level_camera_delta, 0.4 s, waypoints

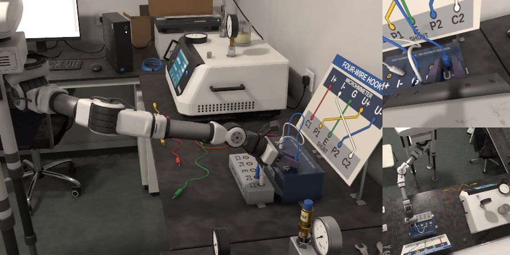R 311 680 1200, 87 48 14, 17 0 -99, 27. Camera 804, 0 42 91, 100 1 0

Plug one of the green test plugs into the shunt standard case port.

R358429488503501503500
